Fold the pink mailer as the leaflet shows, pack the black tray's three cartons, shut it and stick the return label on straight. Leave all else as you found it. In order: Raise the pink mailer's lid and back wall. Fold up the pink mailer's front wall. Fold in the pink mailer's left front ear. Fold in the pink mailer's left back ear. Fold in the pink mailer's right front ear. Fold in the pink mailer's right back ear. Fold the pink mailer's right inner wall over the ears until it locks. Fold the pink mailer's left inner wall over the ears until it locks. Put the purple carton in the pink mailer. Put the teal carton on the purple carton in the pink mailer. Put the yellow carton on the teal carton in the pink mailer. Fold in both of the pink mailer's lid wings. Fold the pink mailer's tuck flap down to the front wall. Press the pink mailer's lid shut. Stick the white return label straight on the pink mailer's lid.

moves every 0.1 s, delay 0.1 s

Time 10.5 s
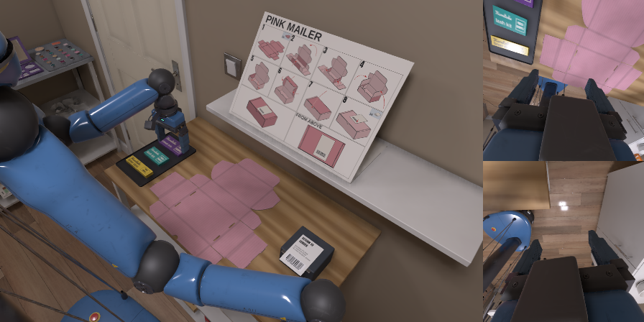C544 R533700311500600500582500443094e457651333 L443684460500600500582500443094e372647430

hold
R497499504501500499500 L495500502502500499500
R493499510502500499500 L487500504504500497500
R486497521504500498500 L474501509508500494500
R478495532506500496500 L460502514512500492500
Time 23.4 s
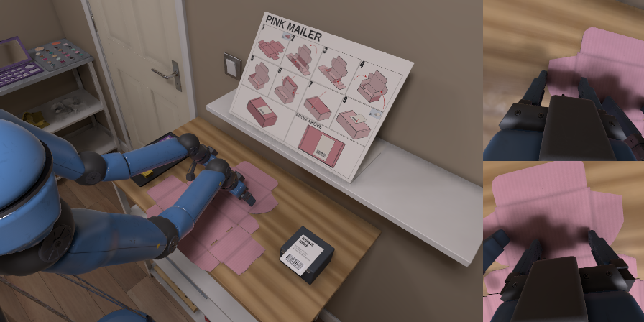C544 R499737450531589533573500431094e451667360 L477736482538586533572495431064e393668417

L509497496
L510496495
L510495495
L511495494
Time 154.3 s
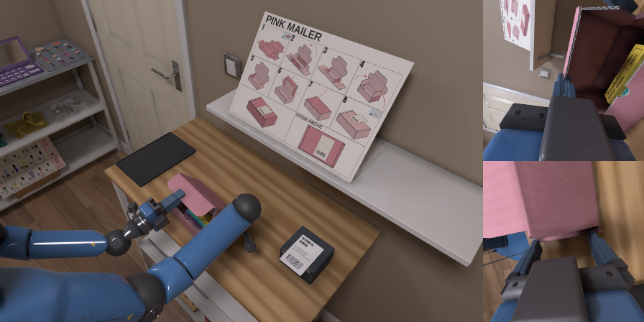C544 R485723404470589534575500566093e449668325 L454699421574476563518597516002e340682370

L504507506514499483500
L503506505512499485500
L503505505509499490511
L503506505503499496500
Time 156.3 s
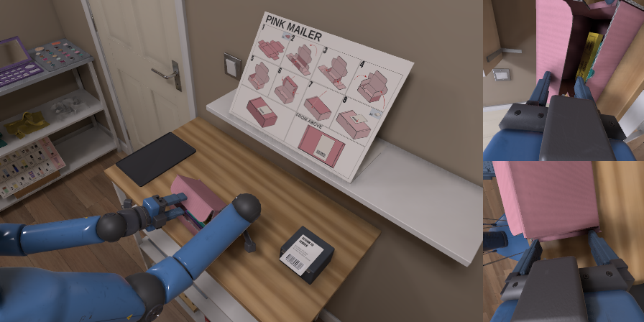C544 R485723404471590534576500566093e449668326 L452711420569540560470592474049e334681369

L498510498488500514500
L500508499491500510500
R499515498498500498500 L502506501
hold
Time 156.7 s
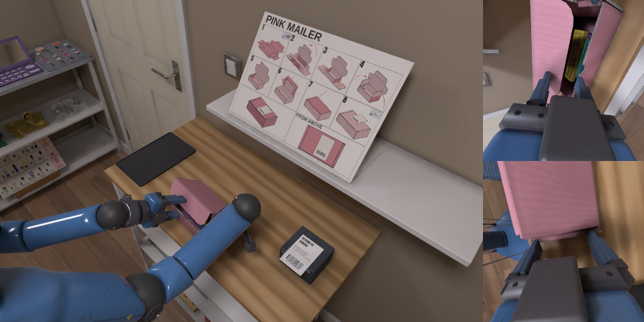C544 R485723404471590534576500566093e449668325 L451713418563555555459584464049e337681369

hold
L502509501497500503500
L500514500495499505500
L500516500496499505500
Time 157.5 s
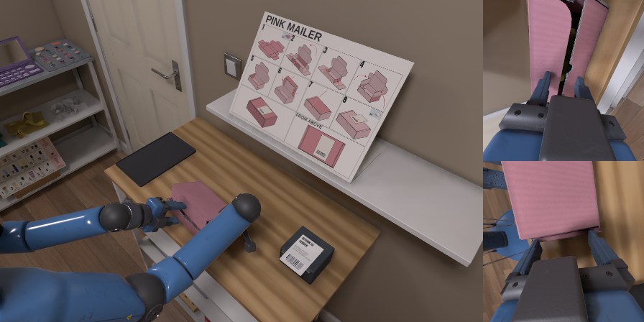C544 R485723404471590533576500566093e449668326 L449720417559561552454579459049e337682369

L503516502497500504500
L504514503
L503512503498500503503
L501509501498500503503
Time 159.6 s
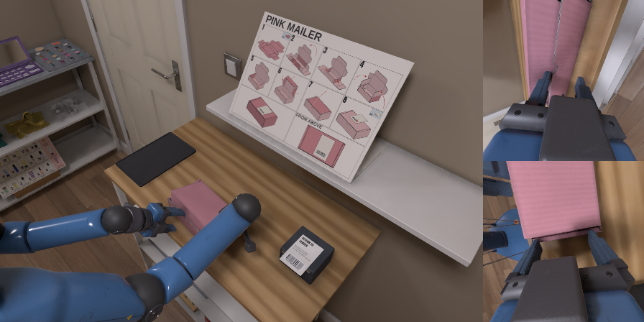C544 R485723404471590534576500566093e449668325 L447726415554569548449573454051e338682370

L499476496490500511500
L503470497488500513500
L511469502488500514500
L518473509488500514500
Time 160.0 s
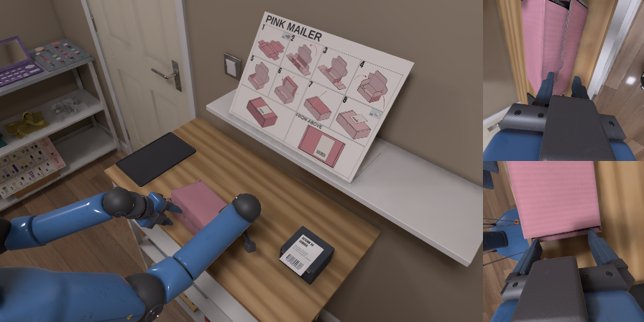C544 R485723404471590534576500566093e449668325 L447715413541583537438555445023e350682373

L523482515487500514500
L526493517487500514500
L522505516489500513500
L515515512491500511500
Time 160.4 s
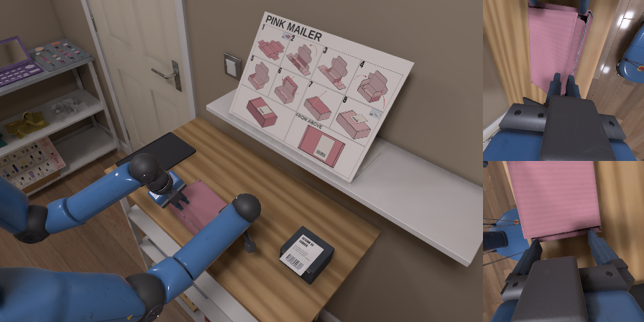C544 R485723404471590534576500566093e449669325 L456708419523595520429531437014e374677382

L508522507493500507500
L503524504496500504500
R499515499 L502525503498500502500
L502522502
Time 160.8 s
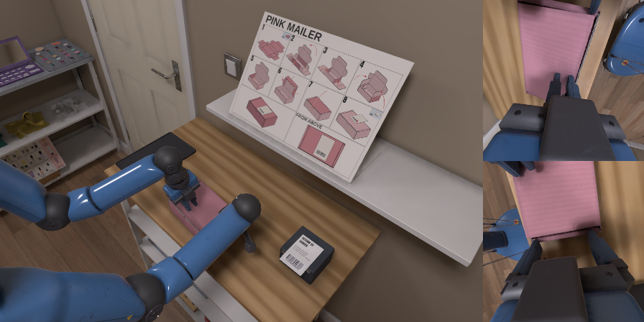C544 R485723404471590534575500566093e449668325 L458717421513598511426517435015e379675385

L502518501
L501514501
R500511499
R500506498
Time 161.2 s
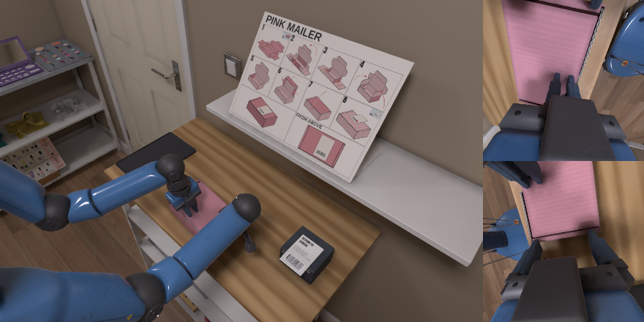C544 R485723404471590533575500566093e449668326 L458723421513599511426517435014e378675385

R501497497 L502501502
R503488494498499499460 L502496502501499500500
R506479489499499499460 L503488502500496499500
R507478485500500499460 L504481501499493498512
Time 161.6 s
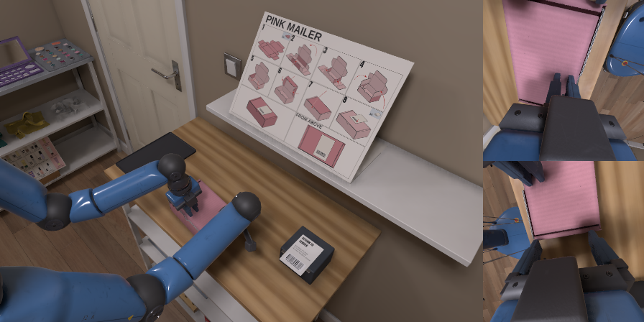C544 R486720402471591531575501566094e448669324 L459722421512599511427517434014e378675385

R505484486 L506481502498484497500
R503490490500500500460 L510485504497474495500
R502496495500500500460 L514489506496467494500
R501500500500500500472 L516490507495463493500
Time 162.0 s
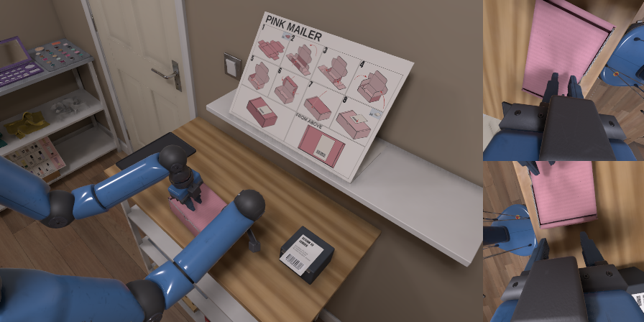C544 R488713396472591532575500566054e448670322 L462714423515598512451518414026e382673386

R500501501 L516490507495462493500
L516490507495461493500
L515490507495461492500
L515489506495461492500
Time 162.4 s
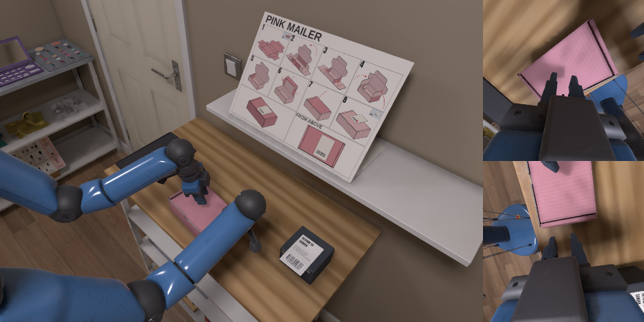C544 R488714397472591532575500566028e448670322 L470710426518597514509512401026e388670388

L515490506495463493500
L514491506496467494500
L510494505497476495500
L506496503498485497500
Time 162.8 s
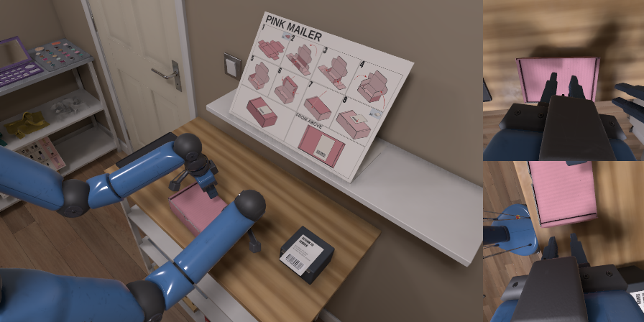C544 R488714396472591532575500566028e448670322 L476706429520597517559503419026e392667390

L503497501499493498500
L501498500500498499500
hold
hold
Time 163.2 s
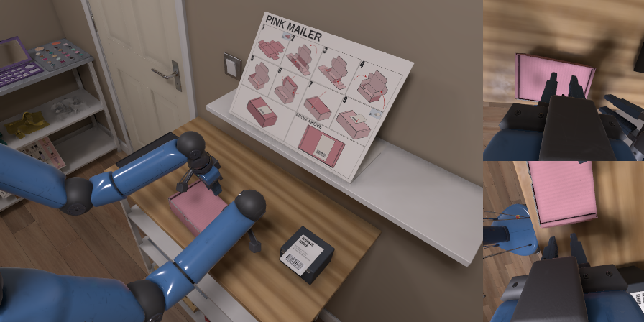C544 R488714396472591532575500566028e448670322 L477705429520596518567500425026e393666390

hold
hold
L499500499
L498499499
L498499499
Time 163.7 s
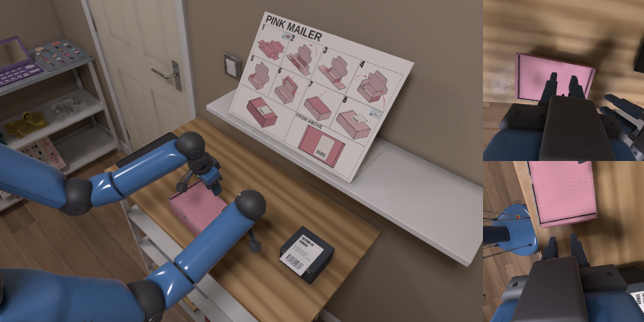C544 R488714397472591532575500566028e448670322 L477705429520596518566500425026e393666390

hold
hold
R501499499501501497500
R503498498502502493500
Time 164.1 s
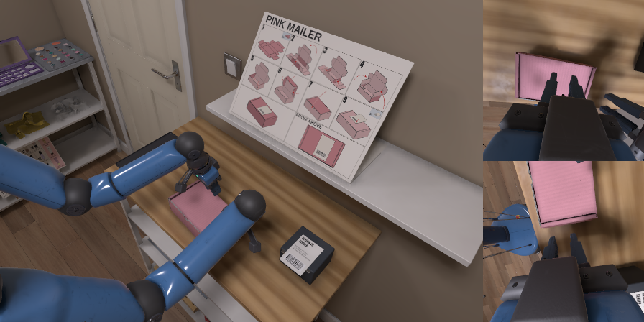C544 R488714396474591532575498566028e448671321 L477705429520596518566500425026e393667390

R505496496504505488500
R507493494506507483500
R508492493507507480500
R508492494507507480500
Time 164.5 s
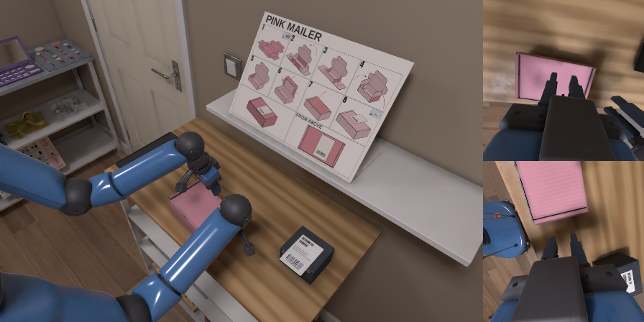C544 R491711394499591541578475558028e439676314 L477705429520596518566500425026e393666390

R506494495505505485500
R504497497503503491500
R502499499502502496500
hold
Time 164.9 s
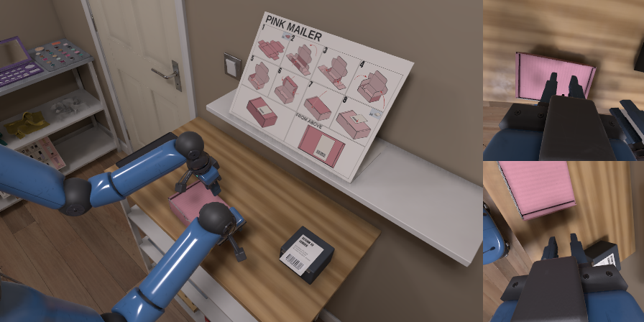C544 R493709393516588545576460551028e433679308 L477705429520596518566500425026e393666390

hold
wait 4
R499499500
hold
hold
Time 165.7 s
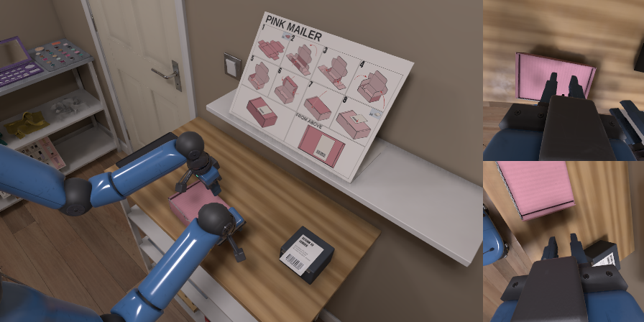C544 R493709393516588546576460551028e432679308 L477705429520596518566500425026e393667390

hold
R501500500
R503500500500501499500
R506499500501503498500
R510499500502506497500
R515498500503508496500
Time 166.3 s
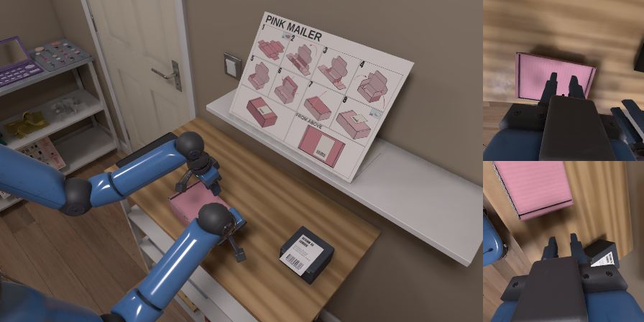C544 R495709393519587546577457548028e432679308 L477705429520596518566500425026e393667390

R518496500504510494500
R522495500505513493500
R526493499506514492500
R529490498508515490500
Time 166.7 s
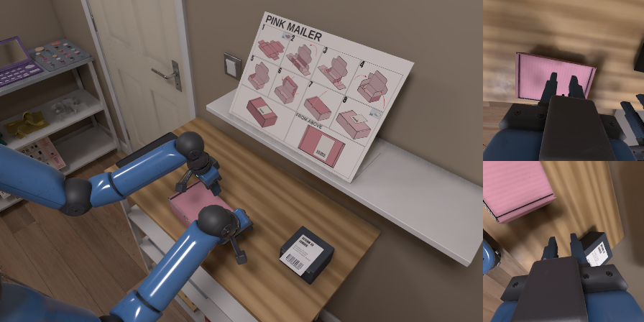C544 R504707393535581547579448532028e432679307 L477705429520596518566500425026e393667390

R530487498510516489500
R531483498511516488500
R531478498513515486500
R530474498515514485500
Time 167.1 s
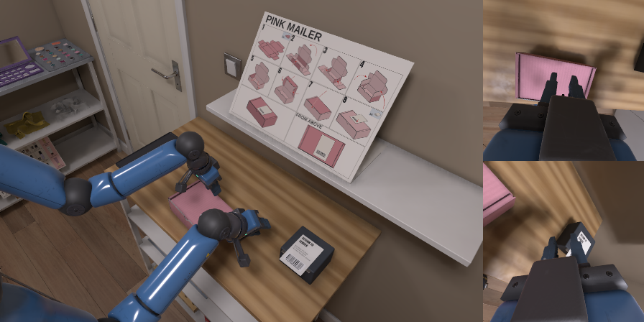C544 R518701392559566547573432504028e431679306 L477705429520596518566500425026e393667390

R527470499517512484500
R522466500518509483500
R517463501519506483500
R511461503520502483500
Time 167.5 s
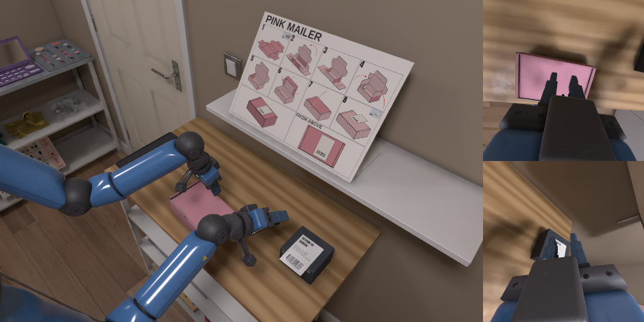C544 R529687392579536549553419474028e429680304 L477705429520596518566500425026e393667390

R505465504519498484500
R505485498515496487500
R509507489511495492500
R509516484510494494500
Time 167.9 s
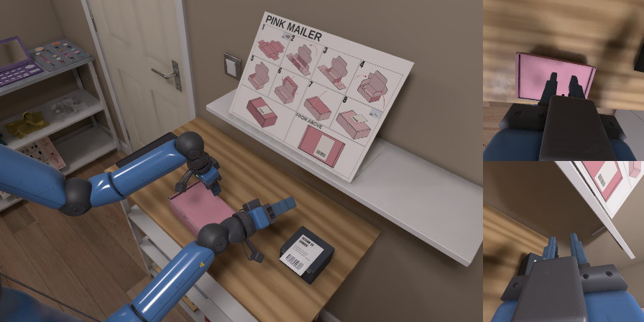C544 R532677392582506557537419455028e428681301 L477705429520596518566500425026e393667390

R508511483508493492500
R505503483506493488500
R501497483505492486500
R497497483504492487500
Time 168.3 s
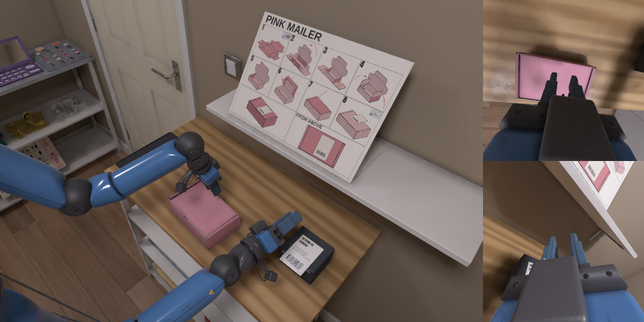C544 R535681384575488565531419449028e427681298 L477705429520596518566500425026e393667390

R494500483503491488500
R490502483503491488500
R487504483503490489500
R484505483503490490500
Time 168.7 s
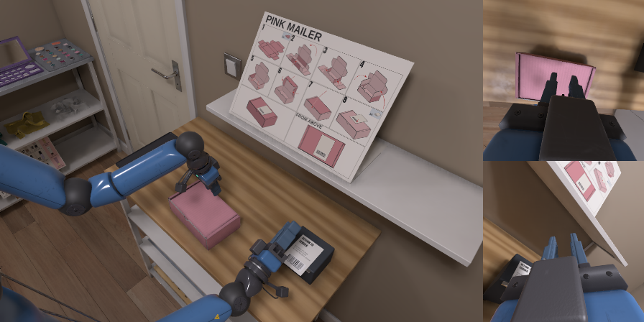C544 R532682377561472574523417449028e427681296 L477705429520596518566500425026e393667390

R487514488496493491500
R494526494486496493500
R499533496481498494500
R501535495481499495500
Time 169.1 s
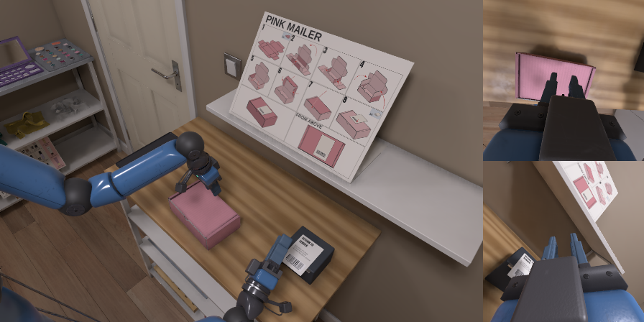C544 R527690372550475583517409462028e427681294 L477705429520596518566500425026e393667390

R501534494482500496500
R500532493484500497500
R499530492485499498500
R499527492486499498500
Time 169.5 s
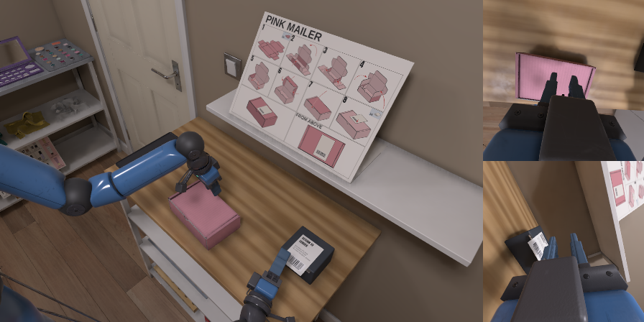C544 R527705369549494587511401487028e428681294 L477705429520596518566500425026e393667390

R500524492488499499500
R499521493490499499500
R500517493492499499500
R500513494494500500500
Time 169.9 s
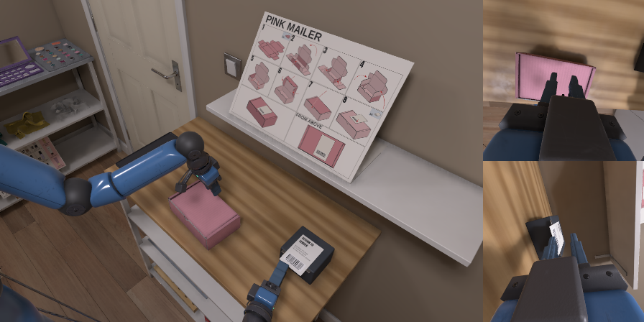C544 R527715366547508588509401504028e428681293 L477705429520596518566500425026e393667390

R499508496495500500500
R499505498
R500502499
hold
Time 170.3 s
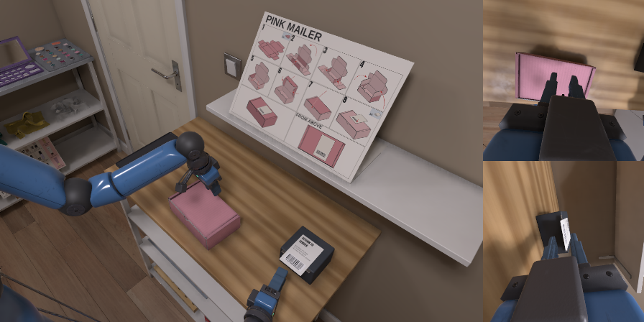C544 R527719364547513587509401510028e428681293 L477705429520596518566500425026e393667390

hold
R502501503
R505501505
R508501509
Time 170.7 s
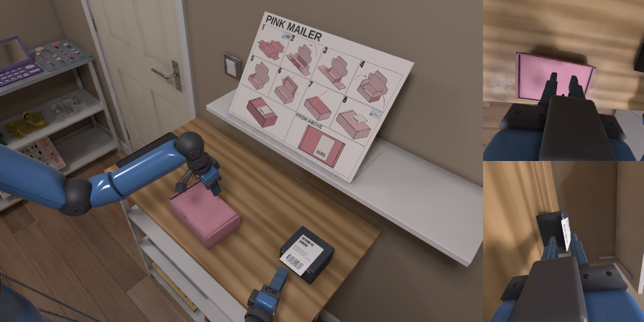C544 R528719365547513587509401510028e429681294 L477705429520596518566500425026e393667390

R510502512
R512501512
R512500512499500500500
R509500510
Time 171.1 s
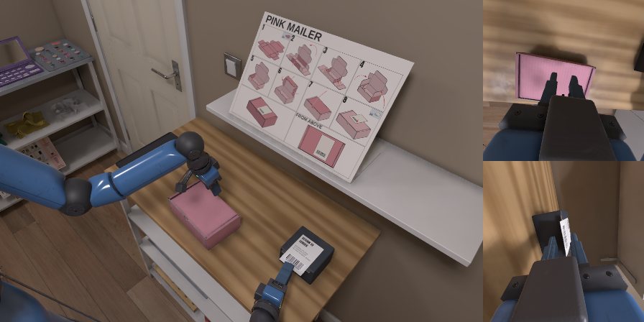C544 R533720371547514587509401510028e436680297 L477705429520596518566500425026e393667390

R505500506
R502499503
R501499501
hold
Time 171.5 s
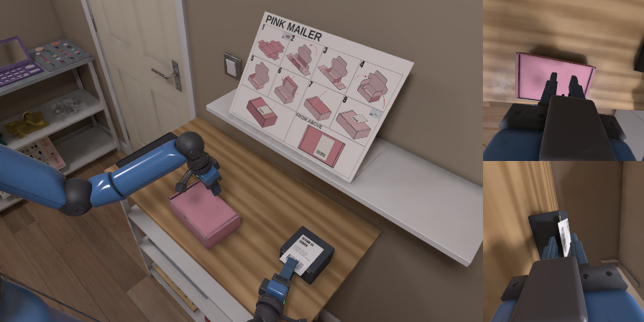C544 R535720373547514587509401511028e438679298 L477705429520596518566500425026e393667390

R500500499500500500472
hold
hold
hold
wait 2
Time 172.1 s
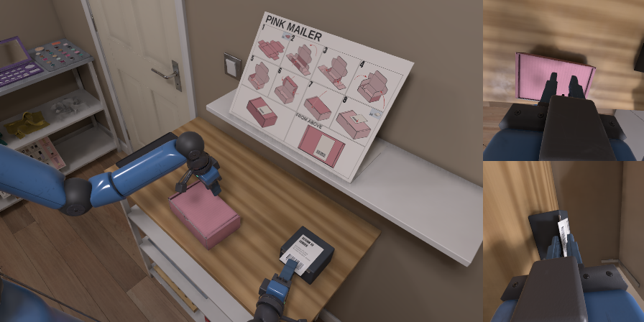C544 R535720372547514587509401511002e438679298 L477705429520596518566500425026e393666390

hold
hold
R499501500
R498497499
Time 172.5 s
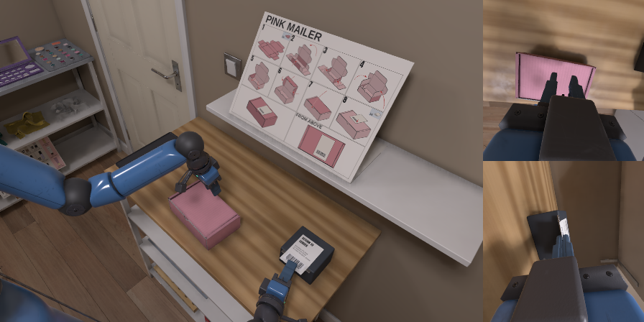C544 R535719372547513587509401510000e438679298 L477705429520596518566500425026e393667390

R497491498
R495484496
R494479494
R495482494
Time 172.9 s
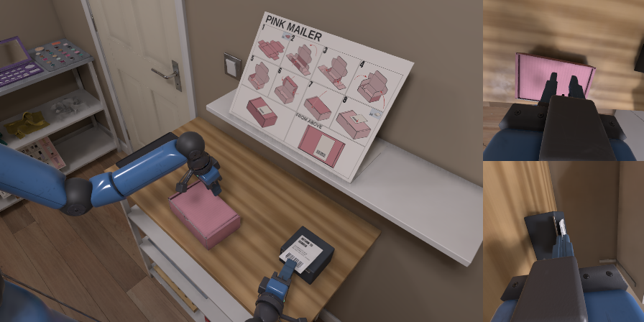C544 R534715371547514587509401511000e433680296 L477705429520596518566500425026e393667390

R496487496
R498493498
hold
hold
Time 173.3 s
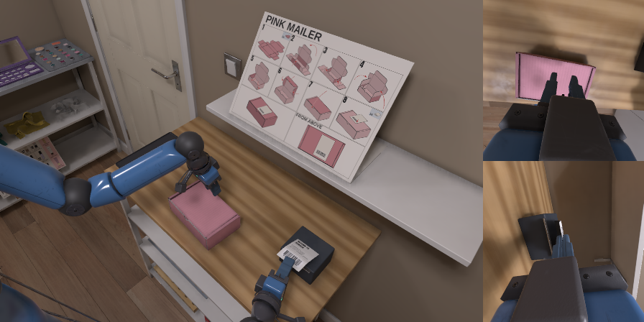C544 R532710370547514587509401511000e431681295 L477705429520596518566500425026e393667390

hold
R493499501503500497500
R484498502506500494500
R471496504511500490500
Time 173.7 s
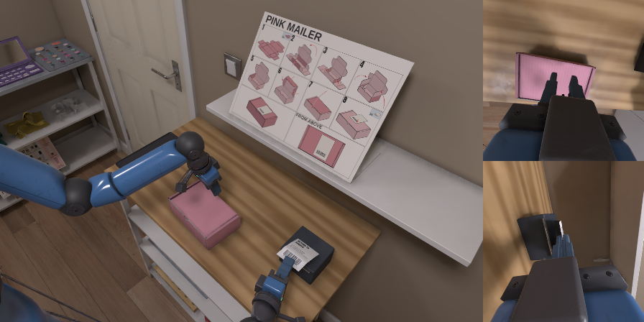C544 R530710370547510587506401508000e429681294 L477705429520596518566500425026e393667390

R462494507514501487500
R457496510513502487500
R456496513511502489500
R457498518507501494500
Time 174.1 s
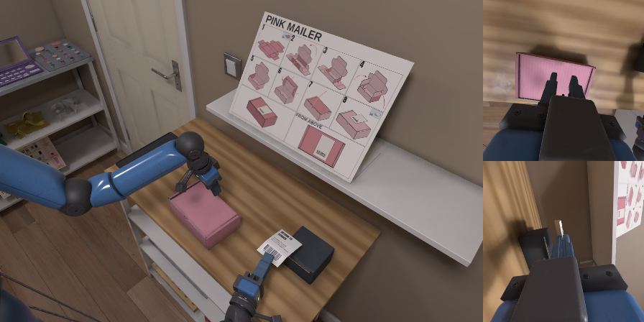C544 R513708374549485586488401490000e419682291 L477705429520596518566500425026e393666390

R458500523503501498500
R459500525501501499500
R459500525500501500500
R460500527499501501500
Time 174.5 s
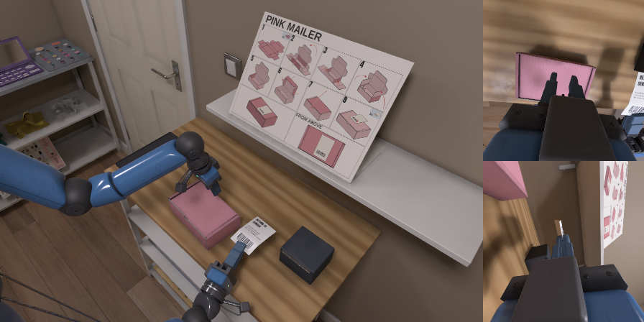C544 R495708384550480584485402486000e413682287 L477705429520596518566500425026e393666390

R462500528498502501500
R466501529497502503500
R469502530495501505500
R474502527495500505500
